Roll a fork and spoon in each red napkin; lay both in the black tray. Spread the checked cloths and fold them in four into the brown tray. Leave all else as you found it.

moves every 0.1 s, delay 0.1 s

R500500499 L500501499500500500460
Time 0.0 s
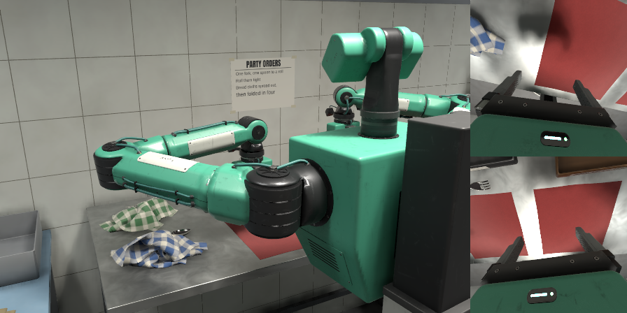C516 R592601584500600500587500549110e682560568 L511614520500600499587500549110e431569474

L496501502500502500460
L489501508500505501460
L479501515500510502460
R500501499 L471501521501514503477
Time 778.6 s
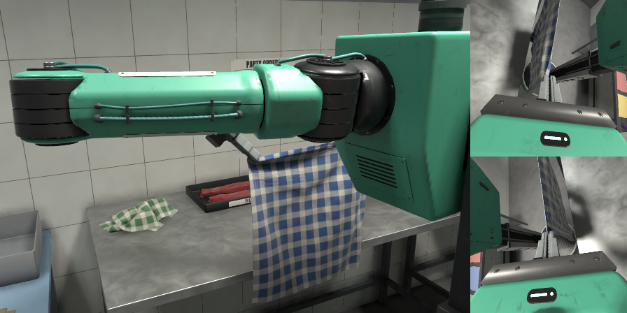C516 R592568513452572449460534585002e711527546 L512569476570572503539466415002e438522387

R493526515504498496500 L492526515500501506500
R492525518505499496500 L491525518500502506500
R491524519505499496500 L491523519500502506500
R491524519505499497500 L491523519500501507500
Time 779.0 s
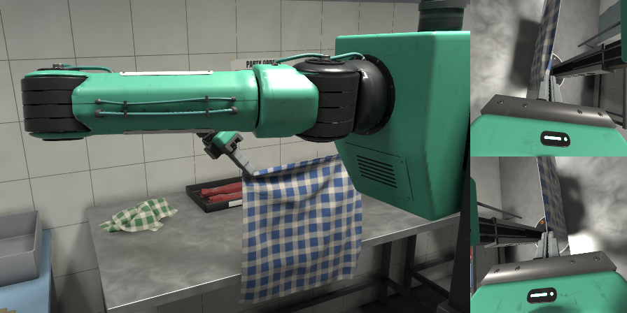C516 R589579521458578453461531586002e704530551 L508580483564577501540468414002e437523397

R491524519505499497500 L491523519500501506500
R491523519505499496500 L491524519500501506500
R491523519504498496500 L491524519500501506500e499500524
R491524519504498496500 L491524519500501506500
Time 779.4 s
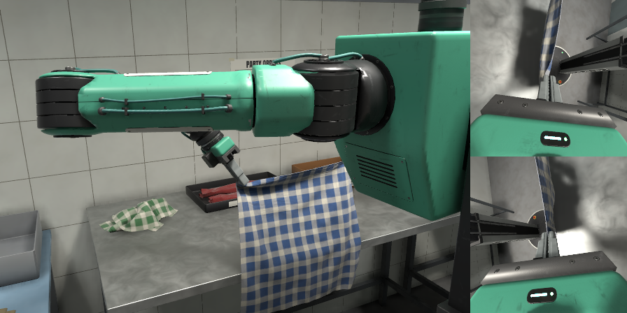C516 R584589529464583457460528587002e697532556 L504590492556583500541472413002e436524408

R491524519505499496500e481502510 L491523520500501506500
R491523519505499497500 L491523520500501506500
R491523519505499497500 L490523519500502506500
R491524520505498496500 L490524519500502507500
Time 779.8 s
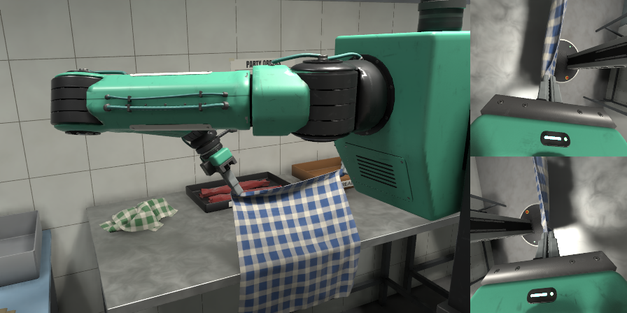C516 R580599538470587462460525588002e689534560 L500600501549587498541475412002e436525419

R491523520505498496500 L491524519500501507500
R490523520505499496500 L491523520500501506500e504504524
R490522520505499497500 L490521521501501505500e505503524
R490520521504499498500 L489520521501501505500e506502525
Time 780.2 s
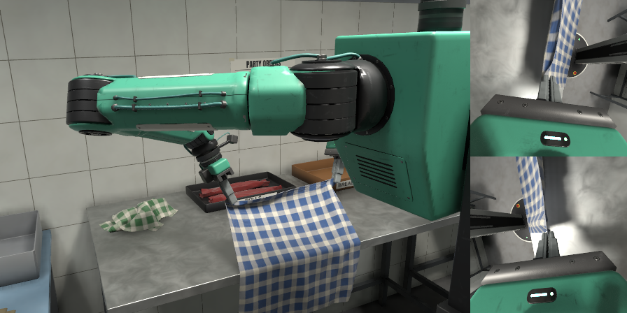C516 R576609547476591467459521589002e680537564 L496610510541591497541478411002e438528430

R490520522505500498500 L489520522501501506500e506505523
R489519523505500498500 L489518524502500506500e507508523
R488517523505499498500 L489517524502500505500e507507521
R488517524505499498500 L489517524502500505500e508507522
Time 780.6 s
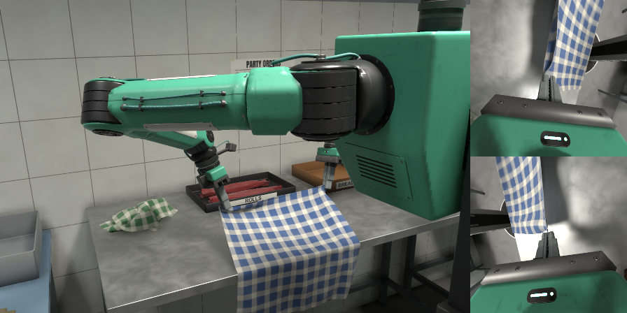C516 R572618557480594472459517589002e672540566 L491618520534594498542483411002e441530440

R488517524505500498500 L489518523502500505500e509508523
R489517524505500499500 L489517524502501505500e509508521
R489518524505500499500 L488517524502501505500e510508522
R489517523505500498500 L489517523501500505500e510506520
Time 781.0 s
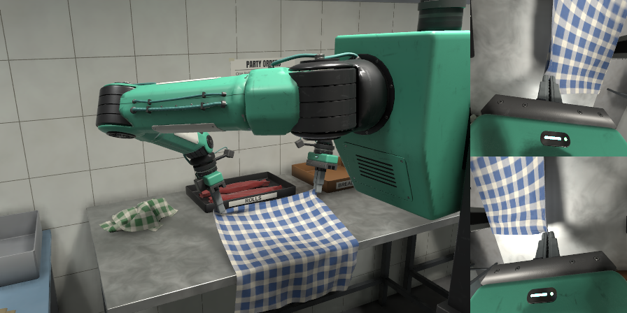C516 R567624567482596478458513590002e664542568 L487625530528596499542487410002e445533449

R491514519504499498500 L491514519501500504500
R494509513503499499500 L494510513501500503500
R497504506502500500500 L497504506
L499501501
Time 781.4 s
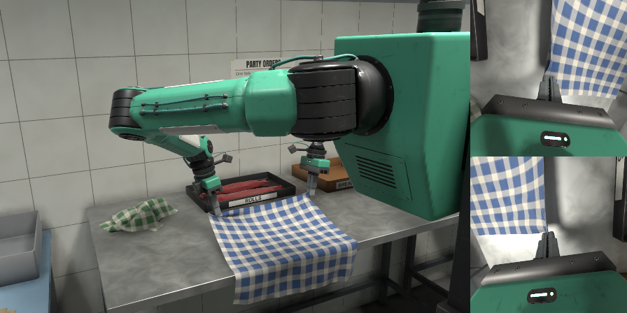C516 R563630576485597483458509590002e657545568 L483631539523597501542491410002e449536457

hold
R500501499
hold
hold
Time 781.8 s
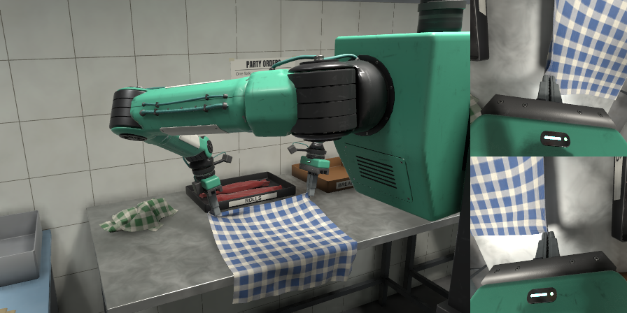C516 R563631576485597483458509590002e656545568 L483631539522597501542491410002e449536457

hold
hold
hold
hold
hold
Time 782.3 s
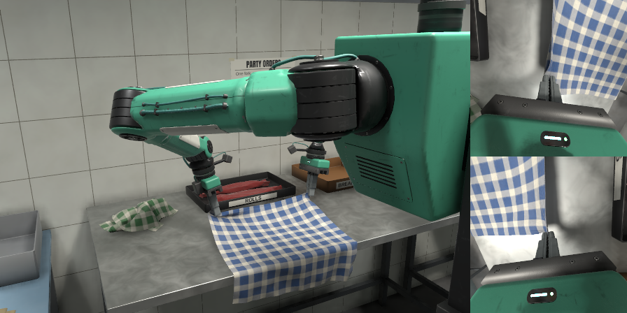C516 R563631576485597483458509590002e656545568 L483631539523597501542491410002e449537457

hold
hold
hold
hold
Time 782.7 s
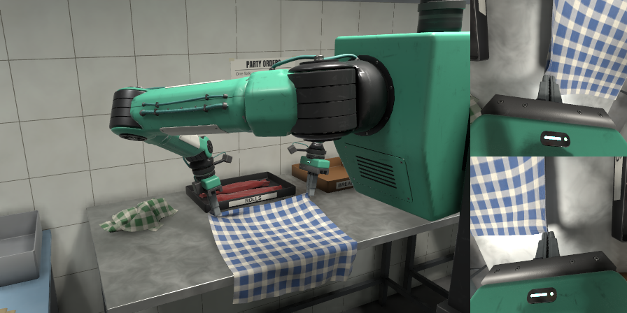C516 R563631576485597483458509590002e656545568 L483631539523597501542491410002e449537457

R498503504502500500500 L498503504501500502500
R496506510505500500500e491498501 L495507510503500504500
R493510517507500499500e486498501 L492511516504500506500
R491512522509500499500 L489513520505500508500
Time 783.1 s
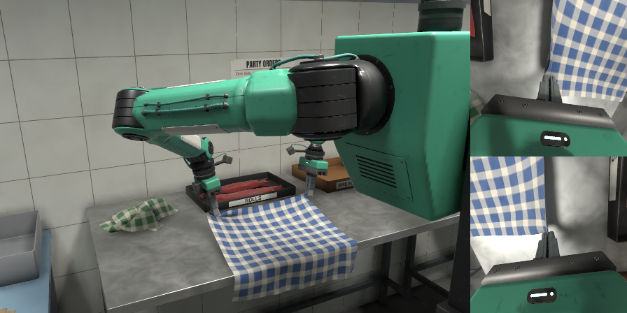C516 R562632579485598488458505591002e655545568 L481633542519598503542495410002e450537459

R490514523510500499500 L488513523505500508500
R490513524510500499500 L487512524505500508500
R489511524510500499500 L488511523505500509500
R489511525510501498500 L488511523505499509500e513503518
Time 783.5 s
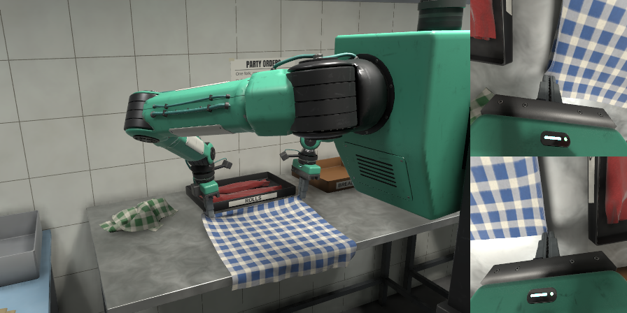C516 R557638590487599501458494590002e648546569 L476638552507599510542506409002e454539465

R489510524510501498500 L488510523505499509500e514503519
R489509523510501499500 L488509524505499509500e515505518
R491507519509501499500 L490508519504499507500e513505514
R494505513506500499500 L494505513503500505500
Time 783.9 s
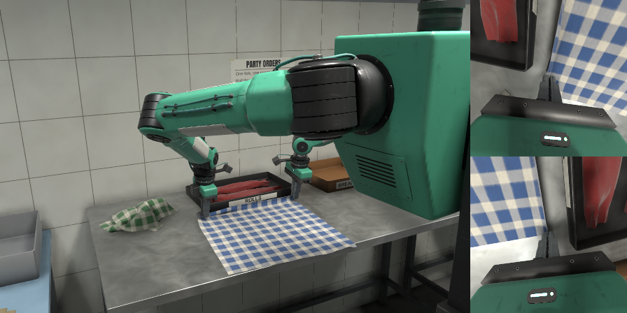C516 R552642600490598515459482589002e639548568 L471642562495598517542517411002e460541472

R497503506503500500500 L497502506502500503500
hold
L500501499
hold
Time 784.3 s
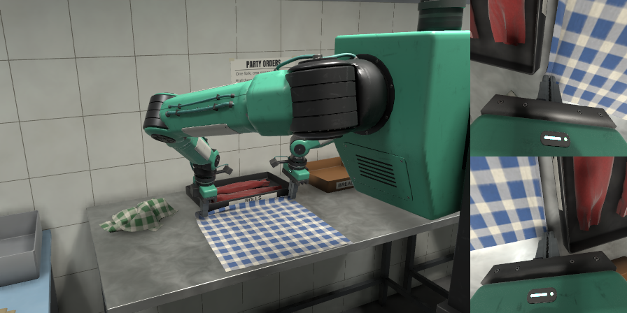C516 R551643603491598519459479589002e636548568 L470643565491598519541521411002e462542475

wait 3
R500501499 L497501499
R498501499 L494502500
R495502499 L490502500
R494502498 L487502500
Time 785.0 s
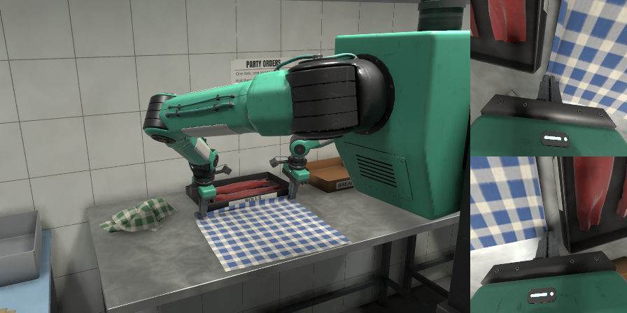C516 R551643603491598519459479589002e636549567 L468643565491598519541521411002e462543475

R494502498 L486502499
R495501498 L486502499
R496501499 L489502499
R498502499 L491502499
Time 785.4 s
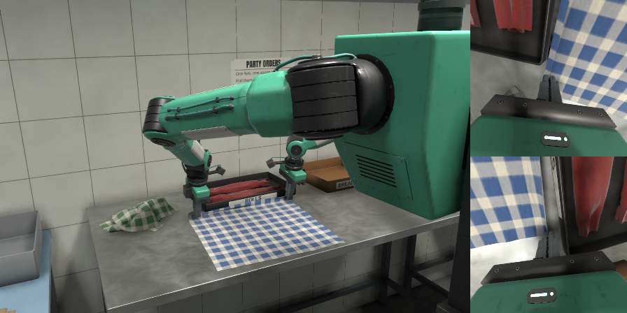C516 R548643602491598519459479589002e633549567 L463644565492598519541521411002e462544474

hold
hold
hold
hold
R502501501500500499516 L497502498500500501524
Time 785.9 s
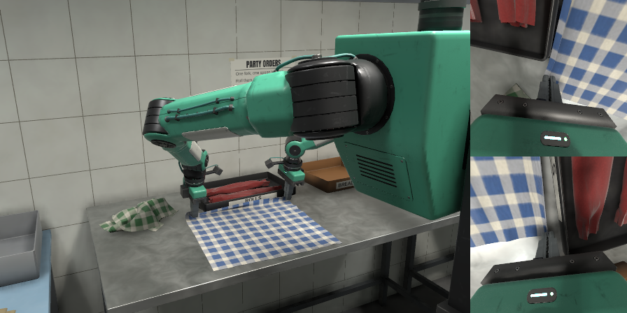C516 R547643602490598519459479589002e632550567 L461644566492598519541521411002e462545474

hold
hold
hold
L501504499
hold
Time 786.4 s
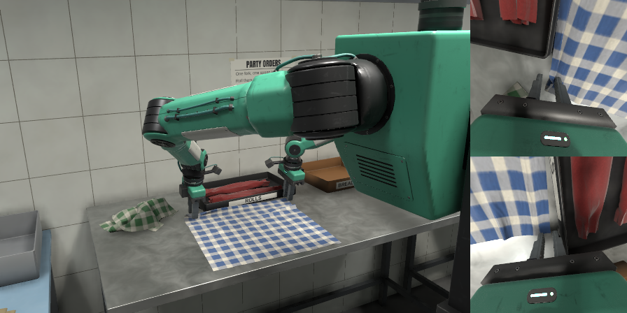C516 R547643602491598519459479589018e632550567 L460643565491598519541521411026e462544473

hold
R501499500 L501501499499500500500
R502495500499500499500e499495501 L500497499498500499500
R502489500497500498500e497490502 L499490499498500499500
R502485498496500498500 L499485498497500498500
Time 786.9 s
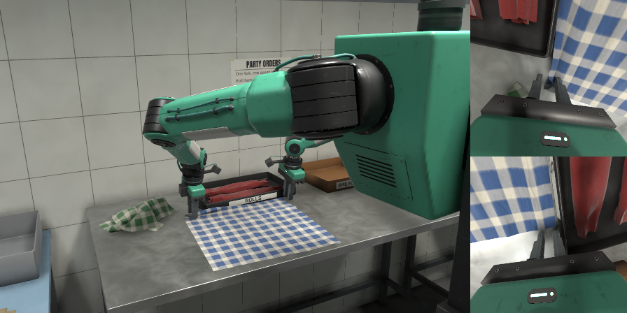C516 R547642603492598518459480589018e632549567 L460643565492598517541519411026e462544474

R503483496495500498500 L500484497495500497500
R503484496494500497500 L500484497493500497500
R503488497494500497500 L501487497494500498500
R502491497496500498500 L501491497496500498500
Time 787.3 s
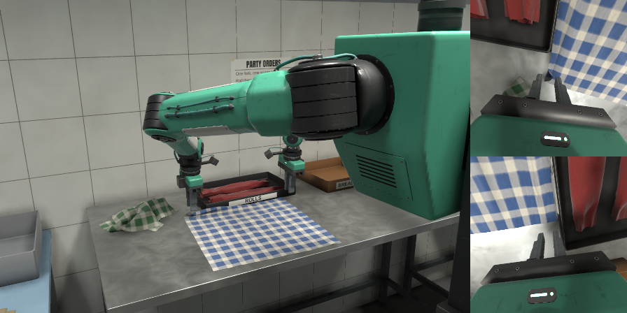C516 R548635601496599509458490590018e632545568 L460635565496600509542510410026e462542475

R501495497498500499500
L501499499
R501501499 L501500499
hold
R501500498500500500508 L501500498
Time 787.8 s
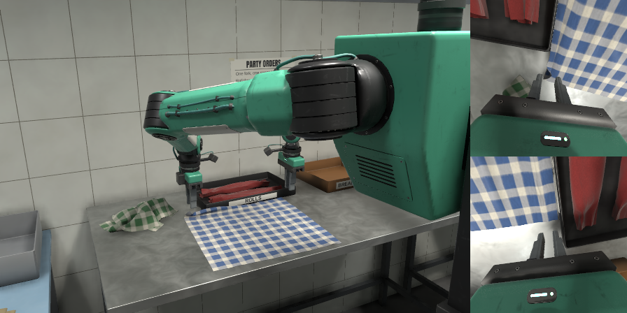C516 R549633601497600506458493590018e632544568 L460634564498600506542507409026e462541475

R503498490499501499500 L503499490499500500500e496494497
R506497479497501499500 L506497479497501499500e490491490
R510496466496501498500 L510495467496502498500e484487483
R512496457496502498500 L514495458496502498500
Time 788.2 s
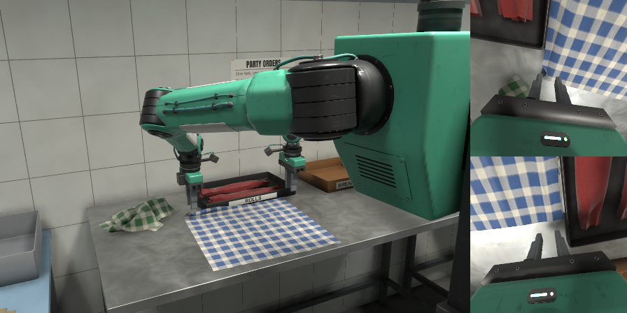C516 R550632597498600504459495591026e633543568 L461633560498600504541505409026e460538473

R513498453 L516498455497501499500
R513501455499501499500e513496502 L516501456
R514504455 L517503457499501499500
R513504454 L517504457e485492473
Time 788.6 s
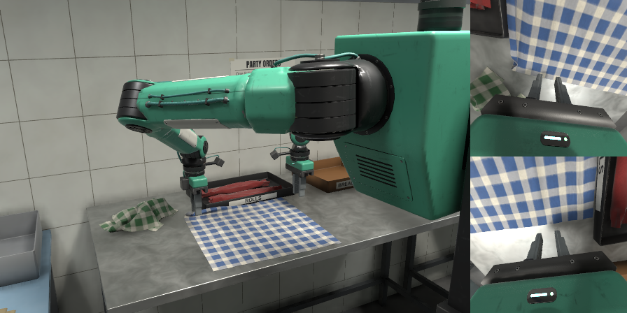C516 R555631578500600501461499592026e640542569 L467632542499600500540501408026e451533461

R513504454 L517504456e487492474
R514503455500501500500 L518504456500501500500e488494474
R514504455 L517504457e489496474
R513505455499501500500 L517504458e491497477
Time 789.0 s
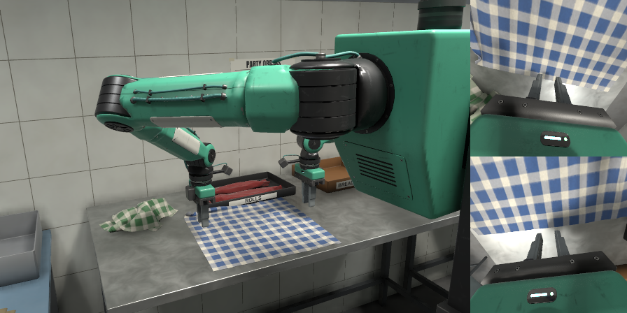C516 R559632561500600501461499592026e644542569 L473633526500600500539500408026e444530449

R513504456 L517503458
R514504454 L517504457499501500500
R514504455500501500500 L517504457
R513504456 L517504458500501499500
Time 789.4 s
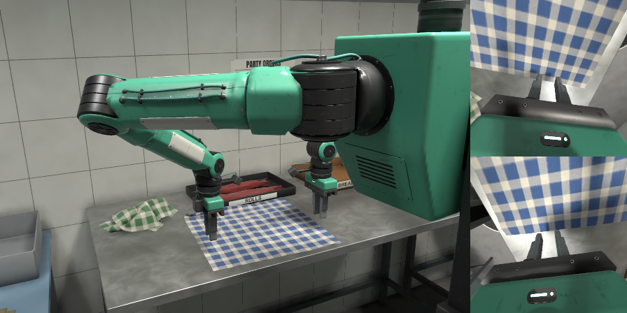C516 R565634539500600500462500593026e645545569 L481635505499600500538501407026e440529438

R511503464 L514503466e495511473
R508502474 L510502476e497512479
R504502486 L505502487e499506490
hold
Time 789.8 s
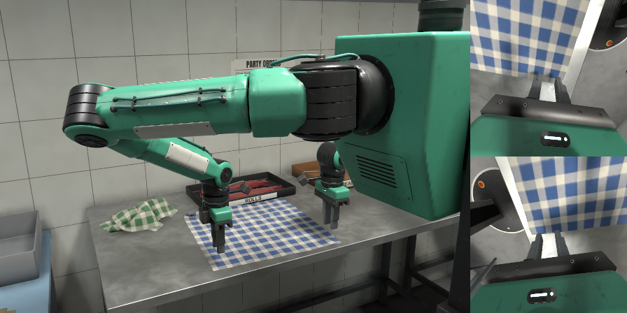C516 R569635523499600500463499593026e644549568 L486636490500600500537500407026e438532427

hold
hold
R501503498 L500503498
R501507496 L499506496
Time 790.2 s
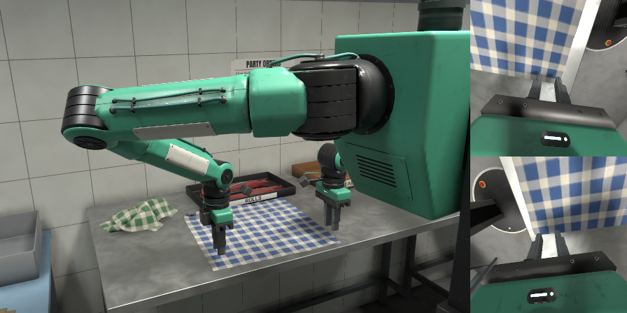C516 R569635522500600500463500593026e643549568 L487636489500600500537500407026e438533426

R500510495 L498510494
R500512494 L497512493
R500514494 L497513494
R500514496 L499514496
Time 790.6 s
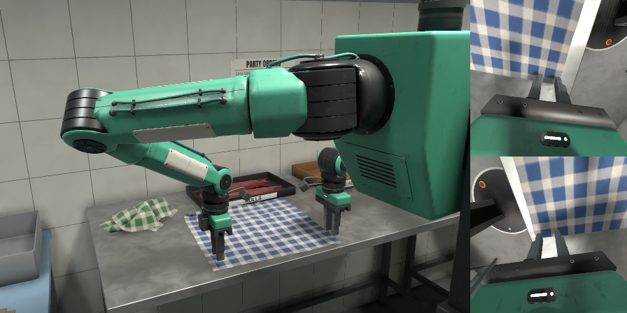C516 R569639520500600500463500593026e642552567 L485640487500600500537500407026e438534425

R500511498e496503499 L500512498
R500509499 L500508499
R500505499 L500504499
L501502499
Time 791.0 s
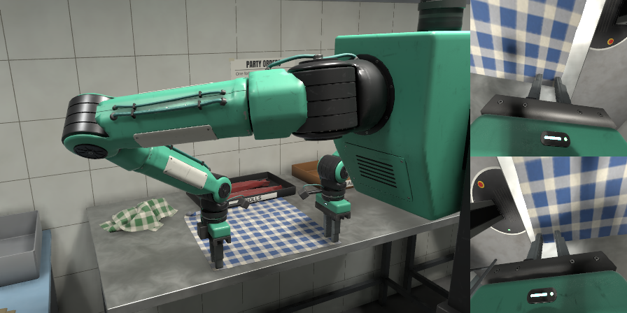C516 R569644519500600500463500593026e640554566 L485644486500600500537500407026e438537425

R502502499 L503502497
R504501499500499500500 L505502495500499500500
R505501498 L507502492500498500500
R506502498500498500500 L508501491500498500500
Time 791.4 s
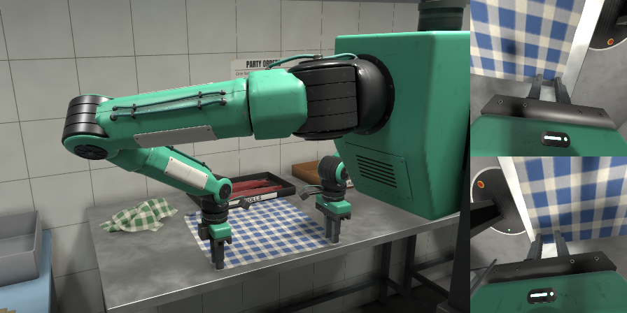C516 R569644519500600500462500593026e641555566 L486645486500600500537500407026e438537425

R506502498500497500500 L509501490500498500500
R506501498 L509502490500497500500
R506501497500498500500 L509501490e500500499
R506502497500498500500 L509501490500498500500
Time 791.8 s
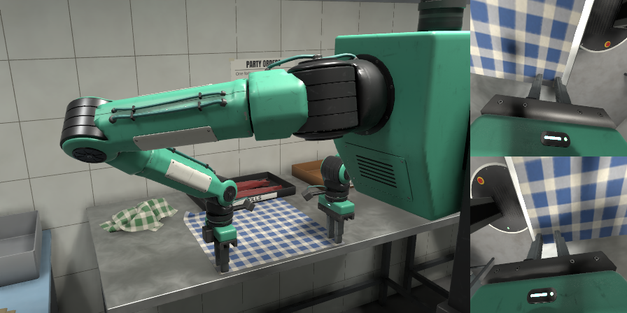C516 R571644518500600500460500591026e642554566 L489645482500600500541500409026e438538423

R505501498500498500500 L508501492500498500500
R504501499 L506501494
hold
hold
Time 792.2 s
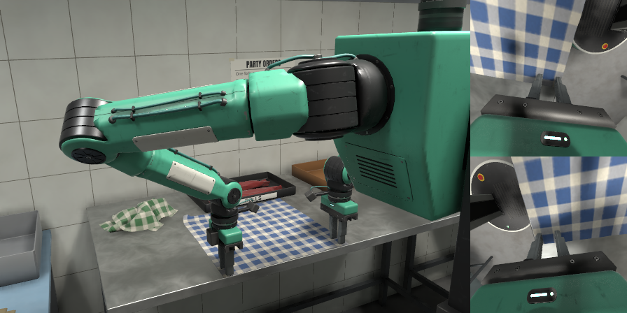C516 R573644518500600500457500590026e643554566 L492645479500600500543500410026e438538423

L501502499
hold
R501501499 L501501499
R501498499 L501498499
R501494499 L501494499
R502492499 L500492498
R503492498 L499492497
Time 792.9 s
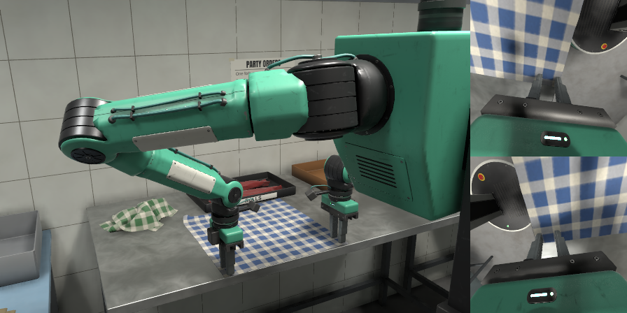C516 R573643518500600500457500590026e644554567 L492643478500600500543500410026e438538422

R503492497 L499492497
R503493497 L500492497
R502496498
hold
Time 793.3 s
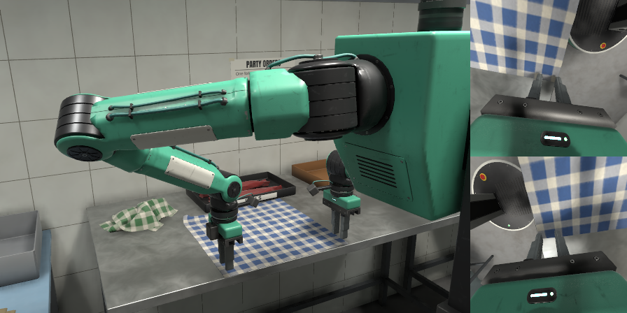C516 R574639517500600500457500590026e645552567 L492640477500600500543500410026e437536420

hold
hold
hold
R501504499 L500504499
R501508500 L500507499
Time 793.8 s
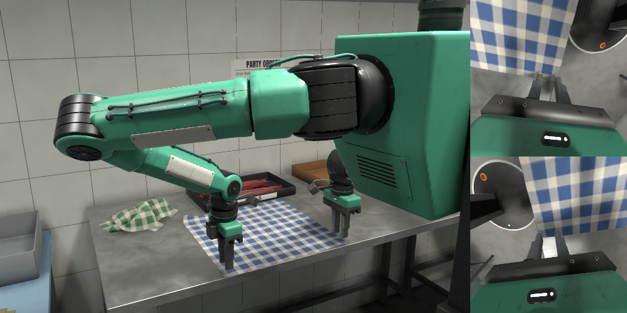C516 R574639517500600500457500590026e645552567 L491640477500600500543500410026e437536419

R501510500500499500500 L500509500
R501509500 L501509500500499500500
R501509500 L501509499
R501509500 L500508499
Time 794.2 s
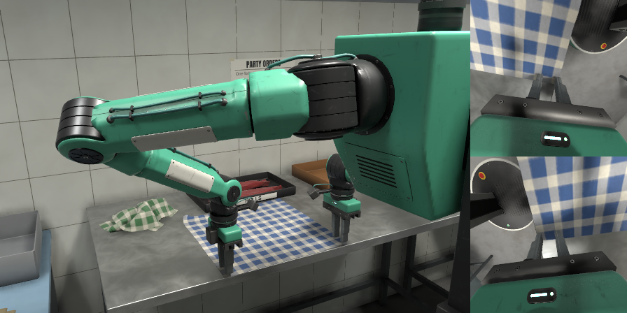C516 R574642517500600500456500590026e645553567 L491643477500600500543500410026e437538420

L500506499
R501502499
hold
hold
R501502500500500500497 L501501499500500500497
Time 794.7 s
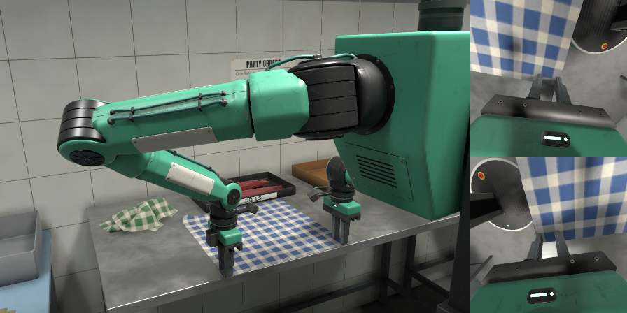C516 R575644517500600500456500590026e645555566 L491645477500600500544500410026e438539421

R501501500500500500508 L501501499500500500496
R501501499500500500497
L501501500500500500497
hold
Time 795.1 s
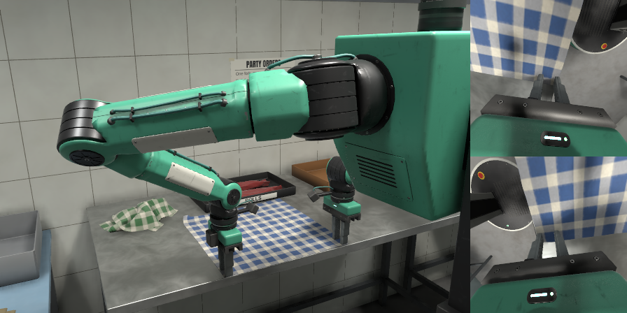C516 R575644517500600500456500590024e645555566 L491645477500600500543500410022e438539421

R501502500500500500497 L500501500500500500497
hold
R501501500500500500497 L501502499500500500497
hold
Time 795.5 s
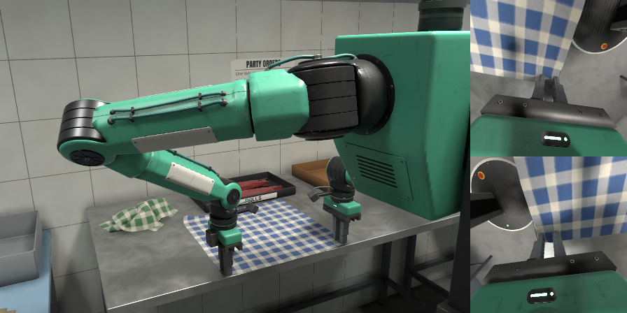C516 R575644517500600500456500590015e645555566 L491645477500600500544500410014e438539421

R501502499500500500497 L501501499500500500497
hold
R501501499500500500497 L500502499500500500497
hold
